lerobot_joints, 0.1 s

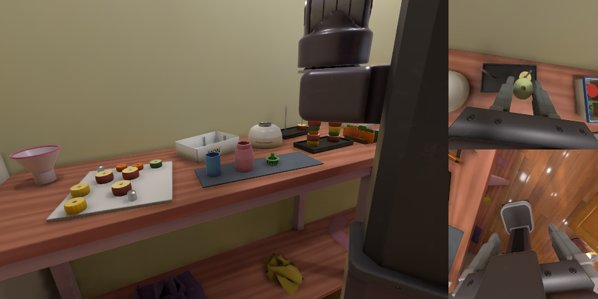R joints -14 4 18 127 0 31 14, 328 -124 1107, 0 0 -100, 0 -100 0, 94. L joints 5 46 12 80 -55 28 -89, 615 321 1049, 36 41 -84, 76 -65 0, 36. Torso joints 829. Base. Camera -460 147 1141, 82 48 -31, 49 -87 -5
{"right_j1.pos": -13.6, "right_j2.pos": 4.2, "right_j3.pos": 17.6, "right_j4.pos": 126.9, "right_j5.pos": -0.2, "right_j6.pos": 31.2, "right_j7.pos": 13.8, "right_grip.pos": 100, "left_j1.pos": 4.8, "left_j2.pos": 46.0, "left_j3.pos": 12.4, "left_j4.pos": 79.6, "left_j5.pos": -55.3, "left_j6.pos": 27.7, "left_j7.pos": -88.7, "left_grip.pos": 39, "t1.pos": 828.6, "forward.pos": 0.0, "left.pos": 0.0, "turn_left.pos": 0.0}

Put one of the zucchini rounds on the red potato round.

{"right_j1.pos": -13.7, "right_j2.pos": 4.1, "right_j3.pos": 17.6, "right_j4.pos": 127.0, "right_j5.pos": -0.1, "right_j6.pos": 31.2, "right_j7.pos": 13.8, "right_grip.pos": 100, "left_j1.pos": 3.8, "left_j2.pos": 48.7, "left_j3.pos": 10.8, "left_j4.pos": 76.7, "left_j5.pos": -53.0, "left_j6.pos": 28.9, "left_j7.pos": -90.6, "left_grip.pos": 35, "t1.pos": 828.6, "forward.pos": 0.1, "left.pos": 0.0, "turn_left.pos": 0.0}
